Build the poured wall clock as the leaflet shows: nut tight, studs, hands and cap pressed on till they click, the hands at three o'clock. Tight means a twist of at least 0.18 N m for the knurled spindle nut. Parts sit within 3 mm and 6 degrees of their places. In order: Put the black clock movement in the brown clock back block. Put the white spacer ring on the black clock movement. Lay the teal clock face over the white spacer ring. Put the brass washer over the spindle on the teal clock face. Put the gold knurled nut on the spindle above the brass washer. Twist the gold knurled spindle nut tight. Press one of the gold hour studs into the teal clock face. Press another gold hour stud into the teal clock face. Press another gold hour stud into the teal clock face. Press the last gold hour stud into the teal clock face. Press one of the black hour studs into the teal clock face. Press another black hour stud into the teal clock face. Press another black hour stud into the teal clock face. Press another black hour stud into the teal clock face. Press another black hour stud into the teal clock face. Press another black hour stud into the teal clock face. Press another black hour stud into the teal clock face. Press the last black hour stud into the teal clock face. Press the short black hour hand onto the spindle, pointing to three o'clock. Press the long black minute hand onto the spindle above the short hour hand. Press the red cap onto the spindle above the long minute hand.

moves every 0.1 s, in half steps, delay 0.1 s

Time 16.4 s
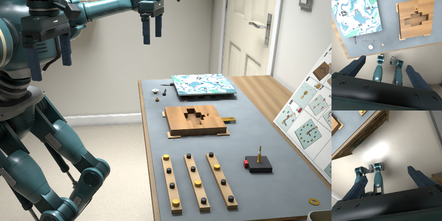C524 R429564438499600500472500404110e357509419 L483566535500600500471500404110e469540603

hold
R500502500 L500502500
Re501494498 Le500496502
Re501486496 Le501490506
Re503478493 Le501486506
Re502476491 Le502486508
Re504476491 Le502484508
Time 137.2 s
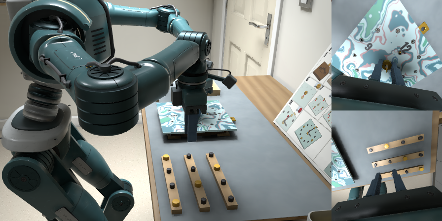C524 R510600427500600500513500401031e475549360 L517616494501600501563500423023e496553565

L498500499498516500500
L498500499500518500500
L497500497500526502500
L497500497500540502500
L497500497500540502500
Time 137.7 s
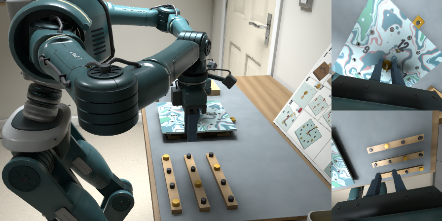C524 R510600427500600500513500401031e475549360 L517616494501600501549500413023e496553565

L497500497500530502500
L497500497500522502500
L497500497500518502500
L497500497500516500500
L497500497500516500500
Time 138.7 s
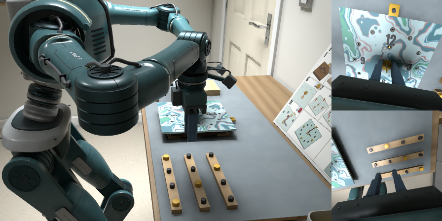C524 R510600427500600500513500401031e475549360 L517616494501600501499501400023e496552565

hold
hold
hold
hold
L500500500500508500500
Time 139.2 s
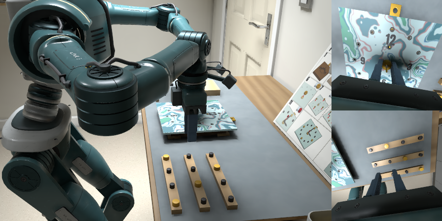C524 R510600427500600500513500401031e475549360 L517616494501600501505501400023e496552565

L500500500500518500500
hold
L500500500500506500500
hold
hold
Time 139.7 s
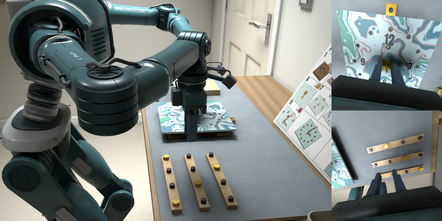C524 R510600427500600500513500401031e475549360 L517616494501600501497501400023e496552565

L500500500500502500500
L500500500500514500500
L500500500500524500500
L500500500500520500500
hold
hold
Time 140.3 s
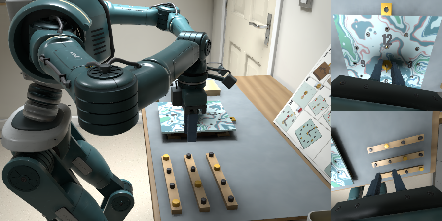C524 R510600427500600500513500401031e475549360 L517616494501600500486500401023e496552566

hold
hold
hold
hold
hold
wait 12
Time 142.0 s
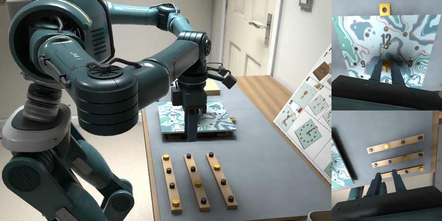C524 R510600427500600500513500401031e475549360 L517616494501600500484501401023e496552566

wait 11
L500500500
hold
hold
hold
L500500500500500500515
L500500500500500500511
hold
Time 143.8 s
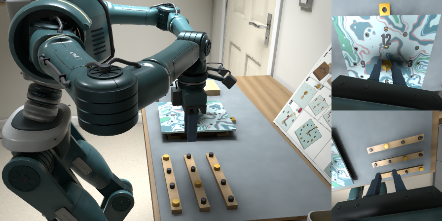C524 R510600427500600500513500401031e475549360 L517616494501600500484501401031e496552566

hold
R498502500 L500498500
R486514510 L500482500
R472532521 L500462498
R454552533 L499436504
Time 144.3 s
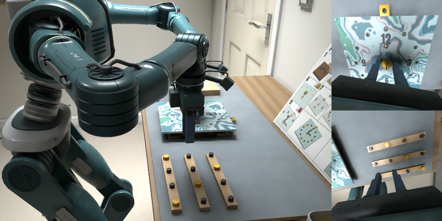C524 R508603428500600500513500401031e475549360 L517614494501600500484501401034e496551566

R444568540 L497414515500498500500
R451566534 L495406532500494500500
R467552524 L491410549500490502503
R484530512 L487422565500488502500
L485434577500486500497
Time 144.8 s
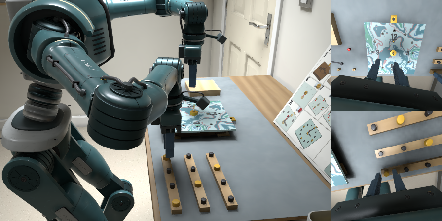C524 R496618436500600500513500401031e479556363 L516591502501600500489500401037e494540572

L483446586500486500500
L481456593500484502500
R500500500 L480468599500482502500
L481476601500482500500
L481486601500484502497e428500568
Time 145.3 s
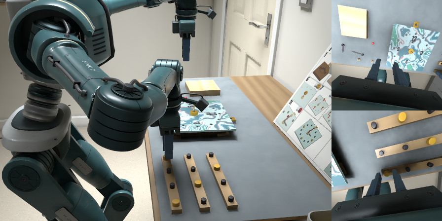C524 R496618437500600500513500401031e479557364 L511579527501600500504500400032e480535592

L481492603500482502500e421498564
L479500604502482501500e419508558
L479506604502482500500e419518550
L479516602500482500500e414516545
L481524601500482500497
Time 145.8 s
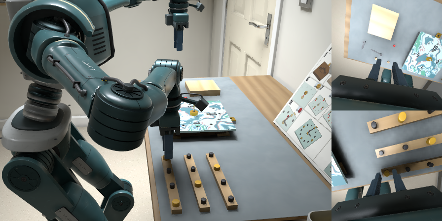C524 R496618437500600500513500401031e479557364 L505579557501600500523500403031e453538612

L482532597500484500500
L481544593500484502500
L482558582502486501500
L487570569502488500500
L492566543
